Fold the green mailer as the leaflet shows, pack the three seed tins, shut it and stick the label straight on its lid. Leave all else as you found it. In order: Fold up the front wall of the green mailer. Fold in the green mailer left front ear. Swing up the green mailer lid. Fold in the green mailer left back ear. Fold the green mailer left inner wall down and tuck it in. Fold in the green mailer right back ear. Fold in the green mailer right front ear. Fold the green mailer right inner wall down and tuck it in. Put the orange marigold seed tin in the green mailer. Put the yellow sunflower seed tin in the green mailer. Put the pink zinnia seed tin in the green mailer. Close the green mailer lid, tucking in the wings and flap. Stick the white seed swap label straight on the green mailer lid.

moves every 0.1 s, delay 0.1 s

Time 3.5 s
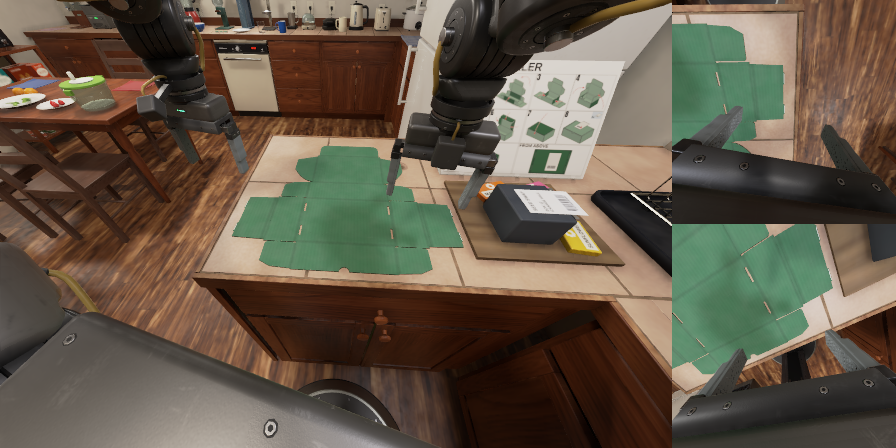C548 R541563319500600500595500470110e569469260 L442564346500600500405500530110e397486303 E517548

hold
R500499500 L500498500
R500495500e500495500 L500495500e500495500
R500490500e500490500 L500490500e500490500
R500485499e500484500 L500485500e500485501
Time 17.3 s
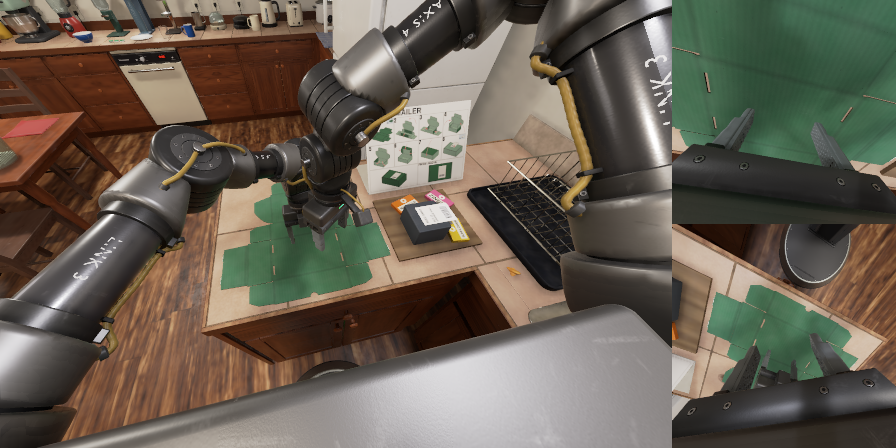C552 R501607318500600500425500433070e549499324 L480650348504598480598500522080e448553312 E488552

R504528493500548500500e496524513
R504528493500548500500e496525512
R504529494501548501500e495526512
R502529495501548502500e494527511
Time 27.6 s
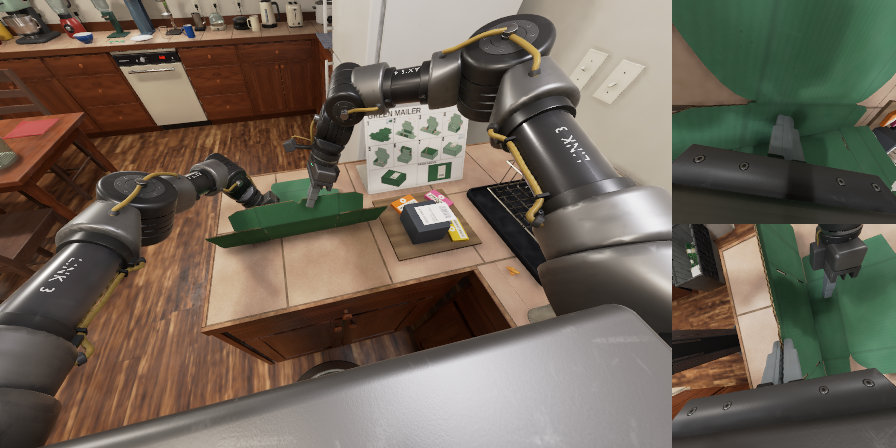C552 R486615343466592483479510597002e564528338 L457657368552585497583451527000e418569310 E488552

R509537454e518523504 L494473490504500501500
R508543457e510529505 L489464484506500501500
R508546459e503534504 L487465477506500502500
R508545466496499499500e498534503 L487472469506500502500
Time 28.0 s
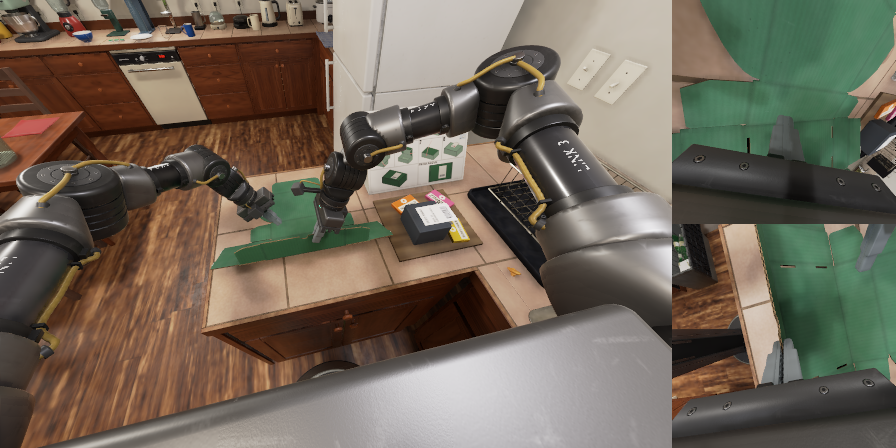C552 R490632325466592483479510597002e570539339 L453643360550587504584451523000e398558304 E488552

R507544476491499498500e496536503 L487478465506500502500
R503537489486500497500e491531502 L486483463505501501500
R500530498481501496500 L484485463505501501500
R499521505476501494500 L484486463505500501500
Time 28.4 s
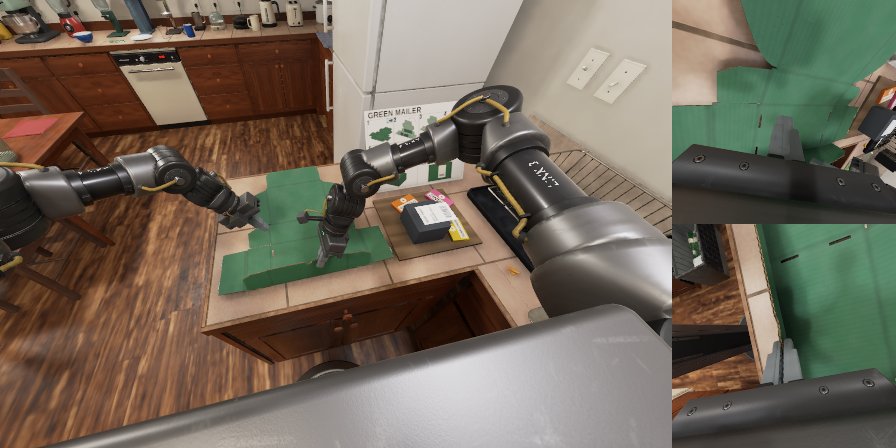C552 R491645321469589466479528594002e566552339 L447637346548587511585451519000e378553293 E488552

R499513507474501494500 L486487465505500502500
R499509505483501496500 L492492477
hold
hold
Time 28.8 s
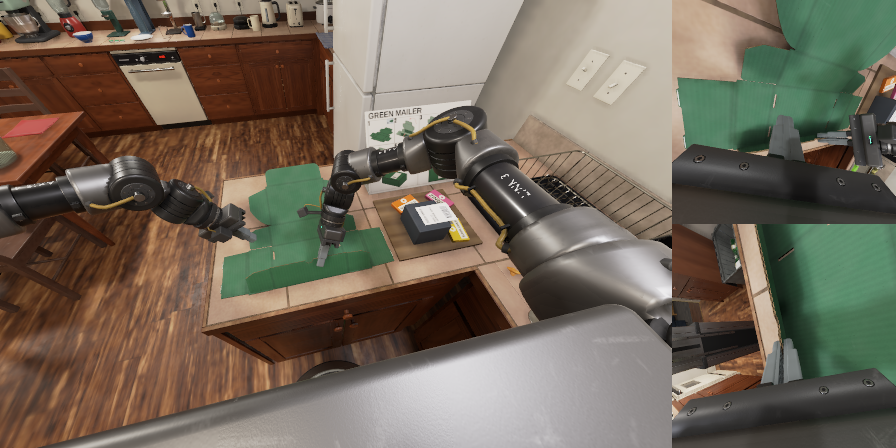C552 R490648324474579444481552583002e559558339 L444633337546587515586451517000e370551286 E488552

hold
L500500500
R500507501496500499500 L498499491501500500500
R500509503487500496500 L497497475504500501500
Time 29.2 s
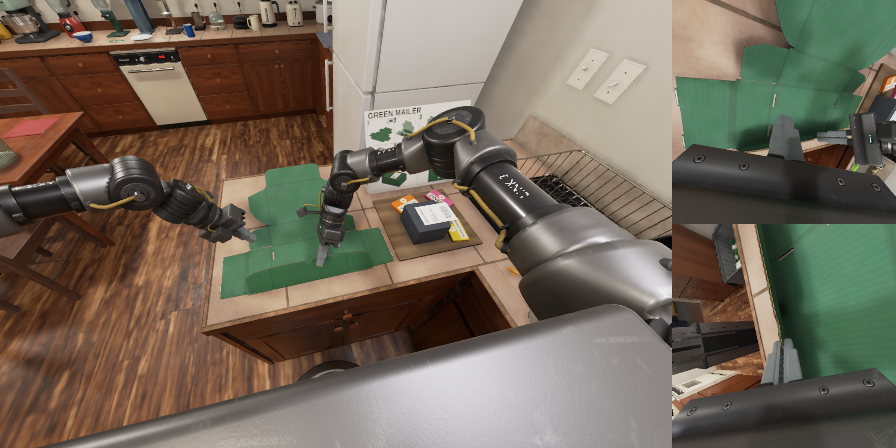C552 R490648324475576440482557580002e557558339 L443633334546587516586452516000e369551285 E488552

R500510504483500495500 L497497462505500501500
R499509503486501496500 L499498458506500501500
R499507500498501499500 L502501457506500502500
R501502495514500502500 L504503457505500502500
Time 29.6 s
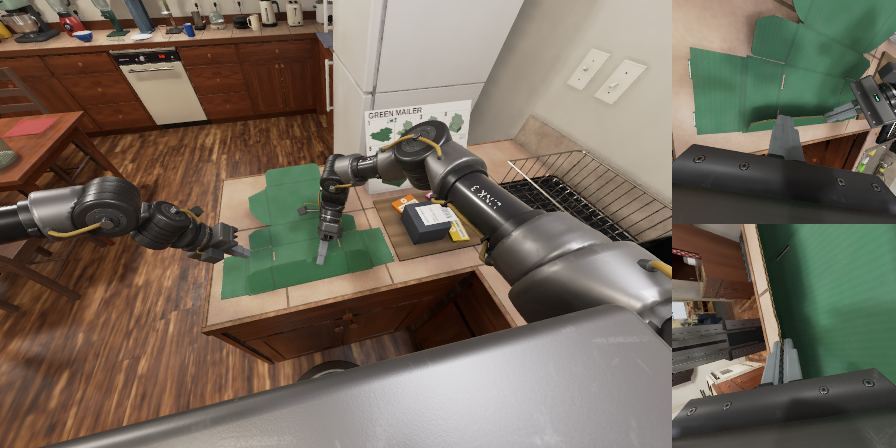C552 R490649326477566428484570570002e547563336 L443632319544587523587452512000e361553275 E488552

R503500490528500505500 L506506458505500502500e490509484
R504499487535500507500e554480507 L506511460505500502500e492513486
R504500485538500508500 L505518465505500501500e496519488
R503502485537501508500 L505526473506500501500
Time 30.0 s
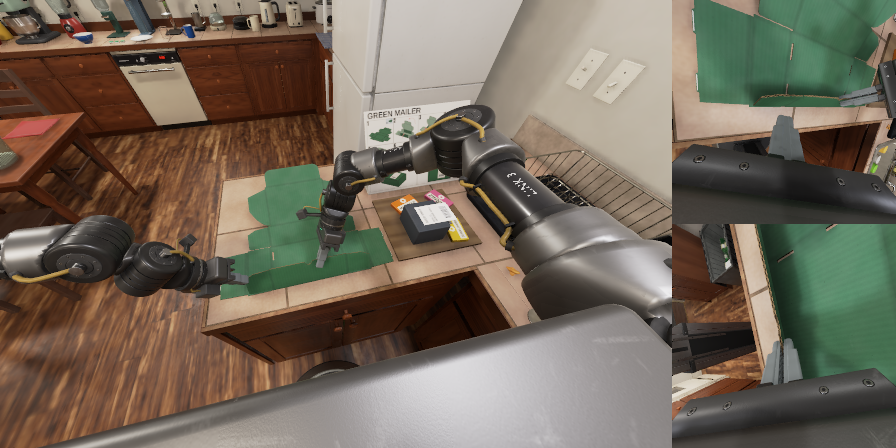C552 R490646321468590470478524595002e565555340 L445638302542586530588454508000e357559269 E488552

R503505487533501507500 L506533485506500501500
R502507491526501505500 L506539499505500502500
R501507495517500503500 L502533514
L494516528500500500500
